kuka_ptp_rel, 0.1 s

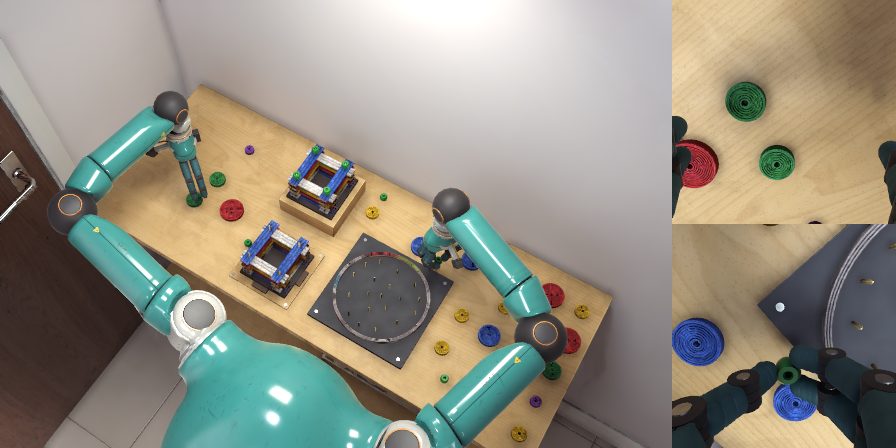R joints 120 50 -70 91 97 -96 -75, 538 -69 70, 1 0 -100, -81 59 -1, 7, tips 0 -12 145, 12 12 146, -12 11 146. L joints 111 115 -82 96 -75 89 60, 426 541 78, -1 1 -100, 59 81 0, 126, tips 0 75 146, 12 -74 147, -12 -74 147. Torso joints 344. Base. Camera -199 -310 1612, 39 27 -88, 54 -84 -2

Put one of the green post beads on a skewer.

R: PTP_REL {A1 0.93, A2 -2.61, A3 -0.45, A4 -0.14, A5 0.45, A6 0.31, A7 2.61}
R: GRIP(0.0)
L: PTP_REL {A1 -0.39, A2 -0.17, A3 -0.44, A4 0.07, A5 -0.03, A6 -0.61, A7 0.02}
SET_torso({t1 3.4})
